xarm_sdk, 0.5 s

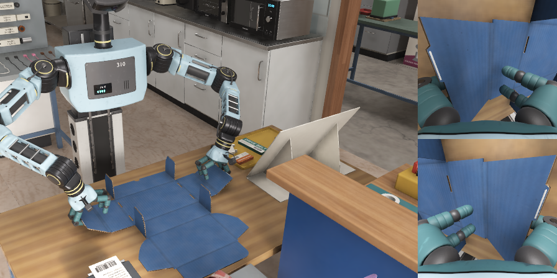R 480 -225 21, 0 42 -91, 0 -91 -42, 40, tips 19 -28 112, 19 28 112, -19 28 112, -19 -28 113. L 478 209 19, 0 -42 -91, 0 -91 42, 40, tips 19 28 113, 19 -28 112, -19 -28 112, -19 28 112. Base. Camera 1599 -583 890, -73 51 -45, 56 83 3
right.set_servo_cartesian([479.7, -225.4, 20.6, -155.3, -0.1, 0.1])
right.set_gripper_position(303)
right.move_thumb(18.6, -28.0, 112.2)
right.move_index(18.6, 28.0, 112.3)
right.move_middle(-18.6, 28.0, 112.3)
right.move_ring(-18.6, -28.2, 112.6)
left.set_servo_cartesian([478.2, 209.4, 19.1, 155.2, 0.0, 0.1])
left.set_gripper_position(306)
left.move_thumb(18.6, 28.3, 112.5)
left.move_index(18.6, -28.1, 112.5)
left.move_middle(-18.6, -28.1, 112.4)
left.move_ring(-18.6, 28.2, 112.4)
base.move(0.0, 0.0, 0.0)

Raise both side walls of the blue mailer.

right.set_servo_cartesian([479.8, -190.8, 43.2, -155.2, -0.2, 0.2])
right.set_gripper_position(299)
right.move_thumb(18.6, -28.7, 112.7)
right.move_middle(-18.6, 27.7, 112.0)
right.move_ring(-18.6, -28.3, 112.7)
left.set_servo_cartesian([478.6, 174.9, 42.1, 155.1, -0.1, 0.1])
left.move_thumb(18.6, 28.7, 113.1)
left.move_middle(-18.6, -27.2, 111.9)
left.move_ring(-18.6, 28.4, 112.4)
base.move(0.0, -0.1, 0.0)
